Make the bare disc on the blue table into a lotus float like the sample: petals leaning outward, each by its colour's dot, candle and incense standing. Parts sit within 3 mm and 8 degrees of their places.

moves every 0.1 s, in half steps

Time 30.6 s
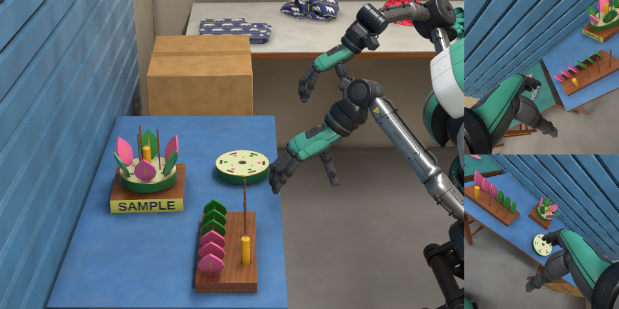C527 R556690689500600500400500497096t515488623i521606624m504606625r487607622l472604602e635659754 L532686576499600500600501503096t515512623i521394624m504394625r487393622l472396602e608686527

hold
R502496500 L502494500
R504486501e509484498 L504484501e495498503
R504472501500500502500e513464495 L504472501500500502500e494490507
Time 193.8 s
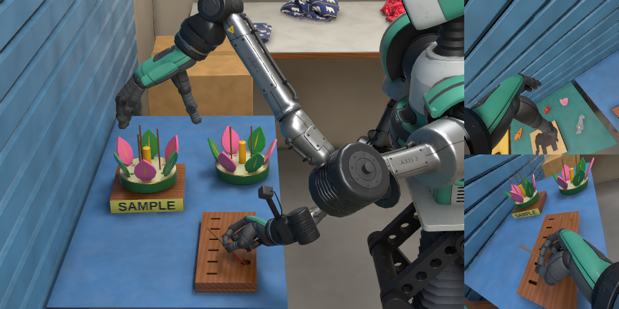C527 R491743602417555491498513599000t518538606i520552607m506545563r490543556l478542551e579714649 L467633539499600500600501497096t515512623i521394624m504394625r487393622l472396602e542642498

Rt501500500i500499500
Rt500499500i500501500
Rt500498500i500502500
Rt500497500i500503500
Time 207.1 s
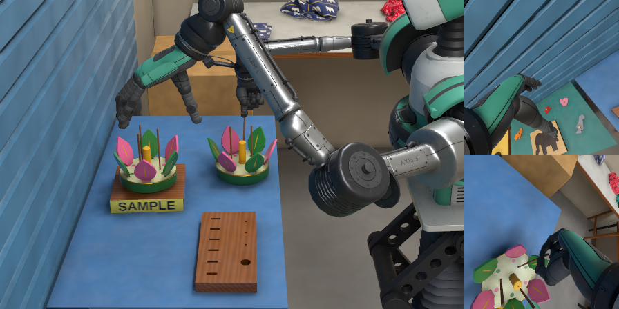C527 R506726734503596472513527595000t518537606i519552608m506545563r490543556l478542551e586664720 L467633539499600500600501497096t515512623i521394624m504394625r487393622l472396602e542642498

R500506500
hold
R502500502
R501500504
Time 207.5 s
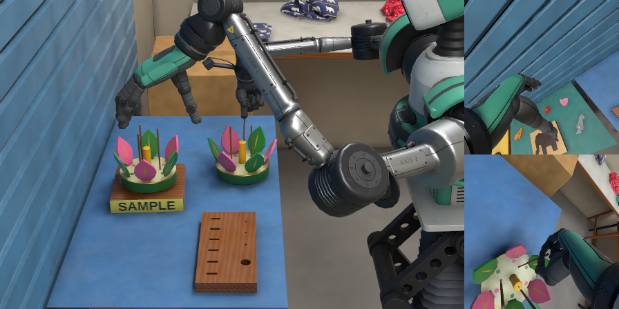C527 R506727734503596472513527595000t518537606i519552608m506545563r490543556l478542551e586664720 L467633539499600500600501497096t515512623i521394624m504394625r487393622l472396602e542642498

R500500502504500499500
R498496489515500499500
R499494477525498497500
R496496469531498496500
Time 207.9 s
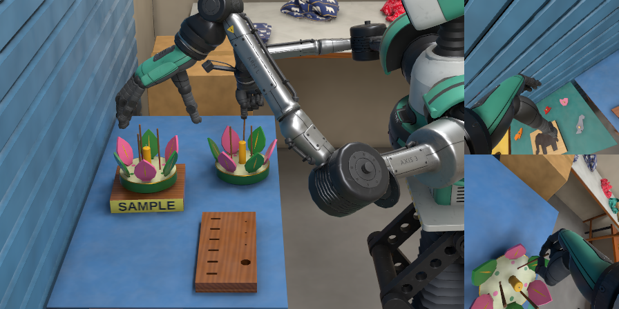C527 R505726732504598482512518598000t518537606i519552608m506545563r490543556l478542551e586665720 L467633539499600500600501497096t515512623i521394624m504394625r487393622l472396602e542642498

R497498467531500496500
R497498475523500497500
R499500485513500498500
hold
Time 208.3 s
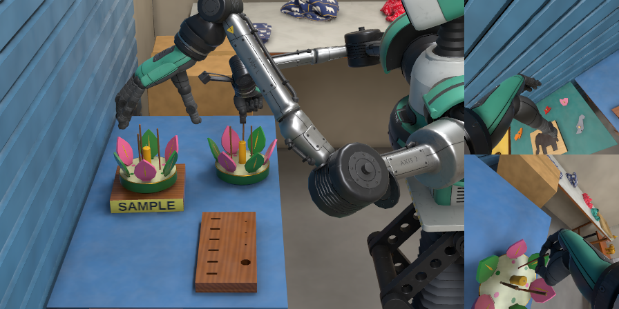C527 R505726728507600499512501599000t518537606i519552608m506545563r490543556l478542551e583668718 L467633539499600500600501497096t515512623i521394624m504394625r487393622l472396602e542642498

hold
hold
hold
R498504489511500498500
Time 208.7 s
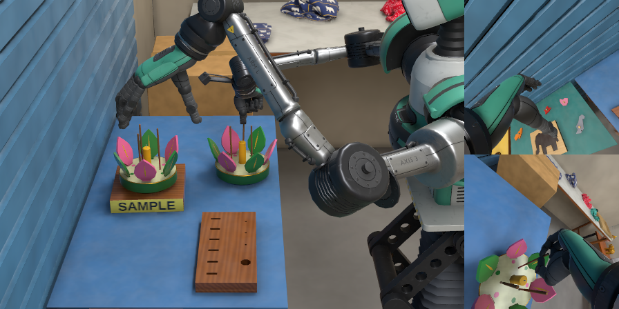C527 R505726728507600500512500599000t518537606i519552608m506545563r490543556l478542551e583668718 L467633539499600500600501497096t515512623i521394624m504394625r487393622l472396602e542642498

R496510479521500496500
R496514481519500498500
R498514489
R501510496
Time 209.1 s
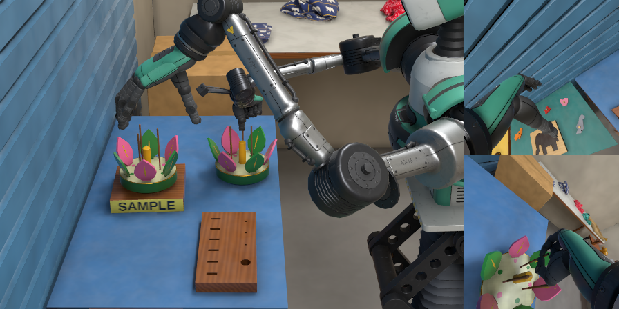C527 R504729725508599510512489599000t518538606i519553608m506545563r490543556l478542551e580672715 L467633539499600500600501497096t515512623i521394624m504394625r487393622l472396602e542642498

R502506500
R502506500
hold
hold
hold
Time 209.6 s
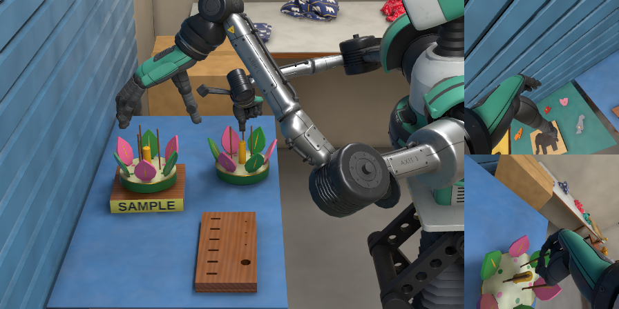C527 R504729725508599510512489599000t518538606i519553608m506545563r490543556l478542551e580672715 L467633539499600500600501497096t515512623i521394624m504394625r487393622l472396602e542642498

Rt501503499i500497498
Rt500500501i500499500
Rt500499500i500501500
Rt500498500i500502500
Rt500497500i500503500
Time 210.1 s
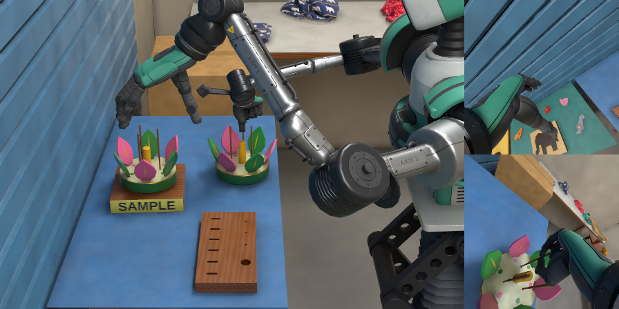C527 R504729725508599510512489599000t518536606i519554608m506545563r490543556l478542551e580672715 L467633539499600500600501497096t515512623i521394624m504394625r487393622l472396602e542642498

Rt500497500i500503500
Rt500492501i499510500m500499504r500500503l501498502
Rt499487500i498515499m500500506r500499504l500499503
Rt499490500m500500506r500498507l501498506
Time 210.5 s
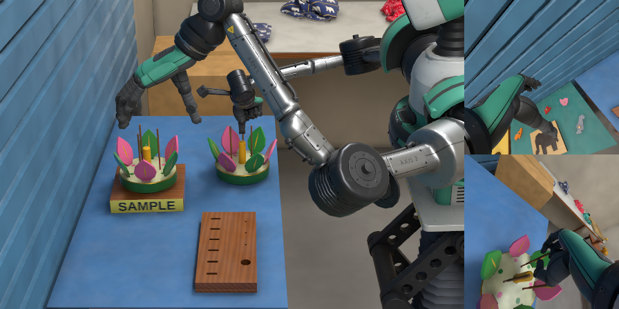C527 R504730725508599510512489599011t518528607i518563608m506544566r490542558l478540553e580672715 L467633539499600500600501497096t515512623i521394624m504394625r487393622l472396602e542642498

Rt500496500m500500506l500499504
Rm500499505r500501503
Rm500499504r500500502l500500502
R500494500r500500502
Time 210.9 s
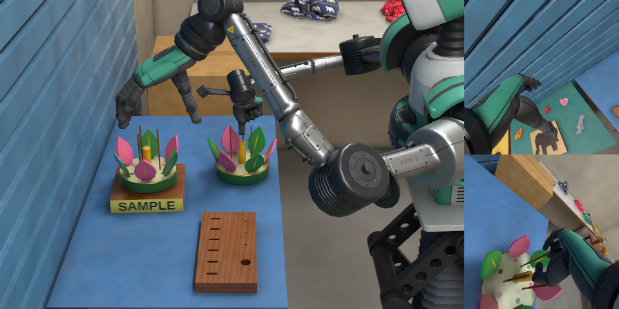C527 R504730725508599510512489599018t518524607i517571607m506544573r490541563l478539557e580672715 L467633539499600500600501497096t515512623i521394624m504394625r487393622l472396602e542642498

R500486500r500499503
R500474500r500499501l500500501
R500462500r500499501
R501446496
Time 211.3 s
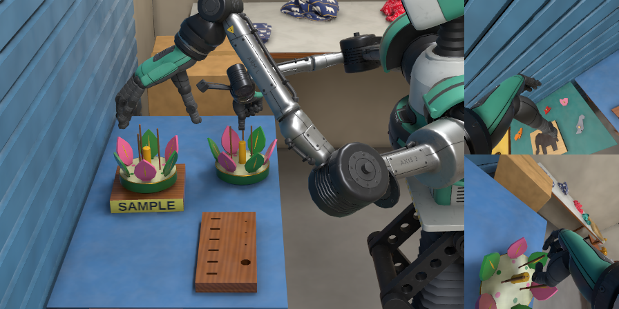C527 R504725725508599510512489599018t518524607i517571607m506544574r490540566l478539559e580671716 L467633539499600500600501497096t515512623i521394624m504394625r487393622l472396602e542642498

R502430490l501500501
R506430481e496474507
R506442469e492456511
R508452461e485436511
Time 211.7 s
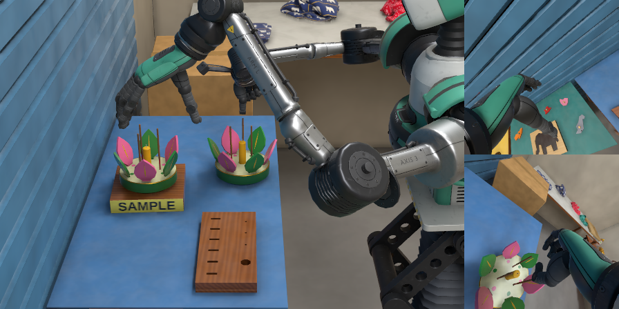C527 R505711720508599510512489599018t518524607i517571607m506544574r490540566l479539560e579665718 L467633539499600500600501497096t515512623i521394624m504394625r487393622l472396602e542642498

R510456461e487424512
R510460459e486424507
R512466449e482432500
R514472444e477442493
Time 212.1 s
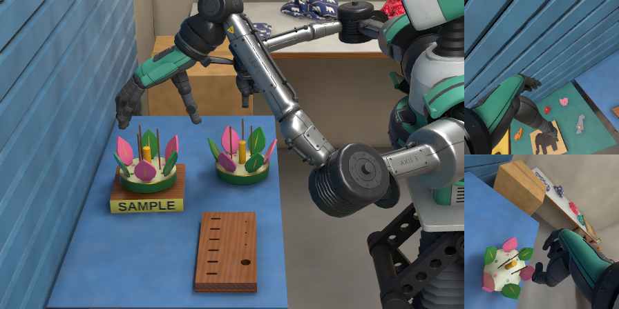C527 R507703711507599510512489599018t518524607i517571607m506544574r490540566l479539560e576650719 L467633539499600500600501497096t515512623i521394624m504394625r487393622l472396602e542642498

R514480452500500498500e479450492
R512488464e485466493
R506492479e493484496
R502496488e493490496
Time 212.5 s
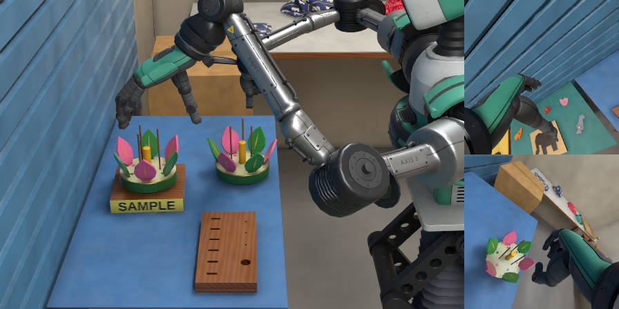C527 R509700703508599511512488599018t518524607i517571607m506544574r490540566l479539560e573642718 L467633539499600500600501497096t515512623i521394624m504394625r487393622l472396602e542642498

Re495494497
hold
hold
R489502506500504500500
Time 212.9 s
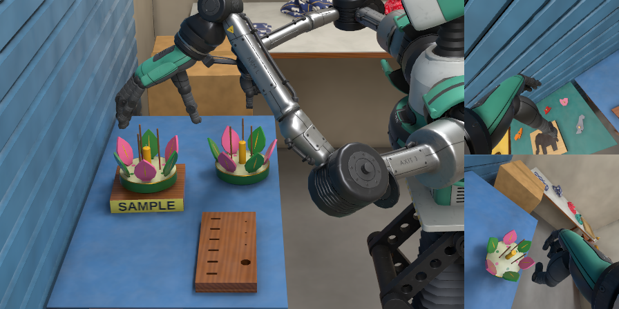C527 R509700703508599510512489599018t518524607i517571607m506544574r490540566l479539560e573641718 L467633539499600500600501497096t515512623i521394624m504394625r487393622l472396602e542642498

R475504513500510500500
R457508522500516500500
R443510529500522500500
R429514537500526500500
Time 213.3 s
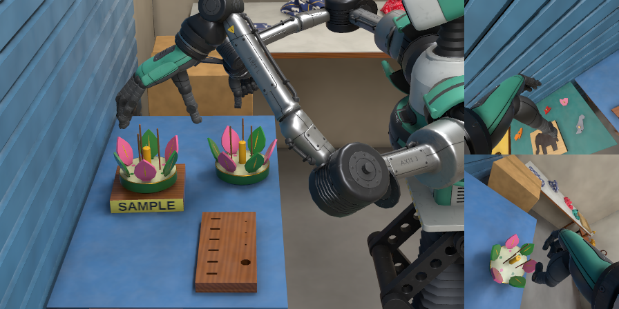C527 R501701707510599509523489597018t518524607i517571607m506544574r490540566l479539560e566642714 L467633539499600500600501497096t515512623i521394624m504394625r487393622l472396602e542642498

R423514539500530500500
R431512537500526502500
R445510530500522502500
R463506521502514502500
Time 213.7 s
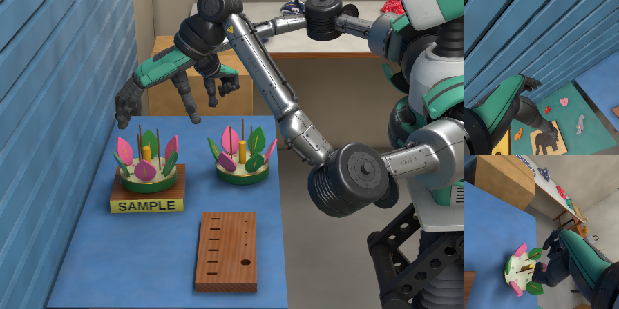C527 R487704715512599506541489590018t518524607i517571607m506544574r490540566l479539560e553644704 L467633539499600500600501497096t515512623i521394624m504394625r487393622l472396602e542642498

R477504512502508502500
R489502506502504502500
R495500503
R498500502
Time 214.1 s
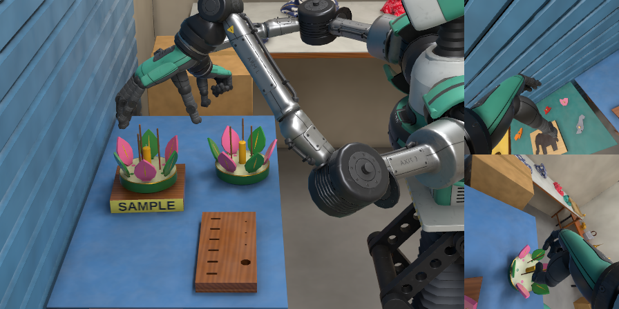C527 R484705716511599507545489589018t518524607i517571607m506544574r490540566l479539560e550645701 L467633539499600500600501497096t515512623i521394624m504394625r487393622l472396602e542642498

R498500502500500500500
R500500500
hold
hold
